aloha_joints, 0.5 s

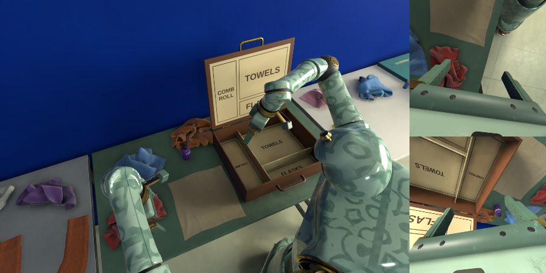R joints 138 43 -91 121 -110 113 -139, 447 -159 267, 26 0 -97, 0 100 1, 110. L joints 127 44 -97 76 162 -129 -43, 562 275 246, -11 -17 -98, -82 57 -1, 110. Torso joints 208. Base. Camera 252 423 924, 39 -53 -75, -84 -55 -5
[2.225, 0.766, -1.687, 1.327, 2.829, -2.254, -0.748, 1.00, 2.410, 0.757, -1.593, 2.106, -1.913, 1.981, -2.432, 1.00, 0.208, 0.000, 0.000, 0.000]

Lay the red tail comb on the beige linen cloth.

[2.276, 0.768, -1.706, 1.335, 2.868, -2.276, -0.725, 1.00, 2.507, 0.770, -1.537, 2.155, -1.881, 2.038, -2.412, 1.00, 0.155, 0.000, 0.000, 0.000]
